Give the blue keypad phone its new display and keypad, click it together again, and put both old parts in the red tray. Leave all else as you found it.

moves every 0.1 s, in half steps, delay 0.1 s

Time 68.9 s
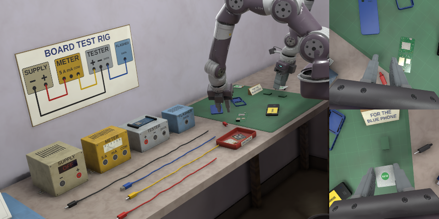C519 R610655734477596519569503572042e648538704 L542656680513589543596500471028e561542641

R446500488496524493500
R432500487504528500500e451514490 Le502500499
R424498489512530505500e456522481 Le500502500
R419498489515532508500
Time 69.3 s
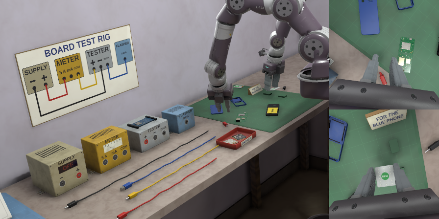C519 R599655732487598518580499560042e639540704 L542656680513589543596500471028e561542640

R419498489516534509500
R419496489515534510500
R419498489514532509500
R422500490514532509500
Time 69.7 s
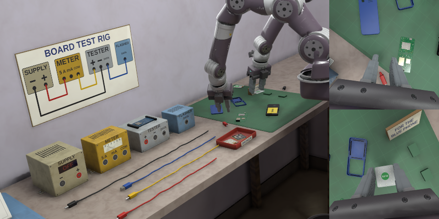C519 R584654730488595530591498542042e632548698 L542656680513589543596500471028e561542640

R422502490514532509500
R439512492511526508500
R460526494507518505500
R480532497505510504500
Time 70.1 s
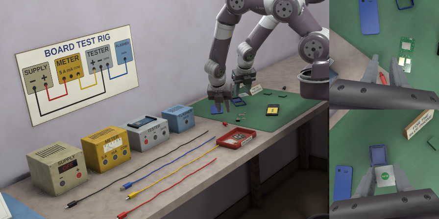C519 R566655728492590542598500519042e621558694 L542656680513589543596500471028e561542640

R493528499
R502516499
R504506500
hold
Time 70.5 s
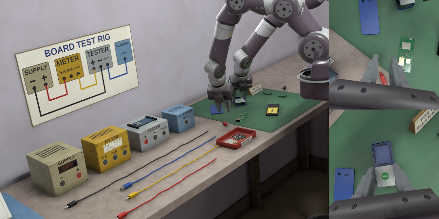C519 R563661728493589545599501514042e618564693 L542656680513589543596500471028e561542640

hold
hold
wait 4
R502498504502502499500
hold
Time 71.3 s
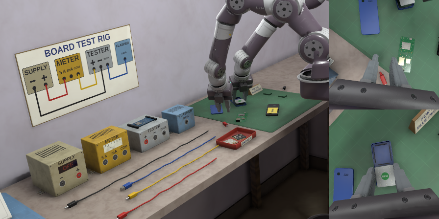C519 R563661728492589545599501514042e618564694 L542656680513589543596500471028e561542640

R501502502499502498500
R503506501
R503504501500500500500
R502500499501500502503
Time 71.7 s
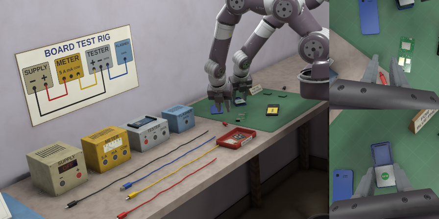C519 R563662728494589545599500513042e617565694 L542656680513589543596500471028e561542640

R502498499
R502498499500500500506
hold
hold
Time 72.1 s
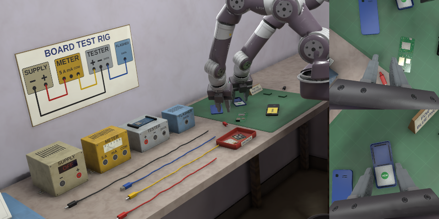C519 R563662728494589545599500513051e617565694 L542656680513589543596500471028e561542640

hold
R503486501
R502474504
R505456513501496502500
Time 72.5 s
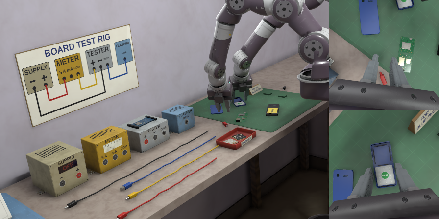C519 R563661728494589545599500513051e617564694 L542656680513589543596500471028e561542640

R508446528503490501500
R512446552504480503500
R517456577504472503503
R520464592506466503500e542474541 Le498502501
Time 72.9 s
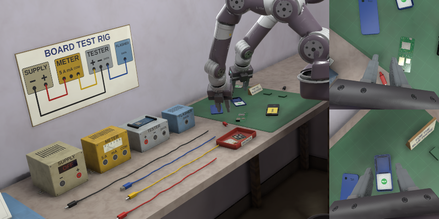C519 R565651736488588546597501523051e622557696 L542656680513589543596500471028e561542640

R520468596507464505500
R522476595507464505500
R522484595507466505500
R522498595507466505500
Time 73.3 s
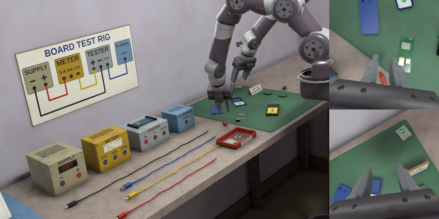C519 R569645756474586545588502547054e630551705 L542656680513589543596500471028e561542640

R520510596507464505500
R520522596509464504500
R521526593507464505500
R520526587507468505500
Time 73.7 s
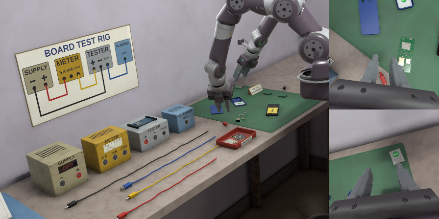C519 R573648776461582541573501568054e632551719 L542656680513589543596500471028e561542640

R517524575507472505500
R512522548505482504500
R507518521
R502510504501498502500
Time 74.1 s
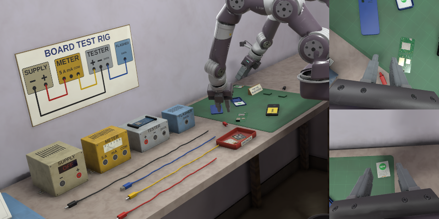C519 R576653790452580536560500580054e632553734 L542656680513589543596500471028e561542640

R500502500
hold
hold
hold
hold
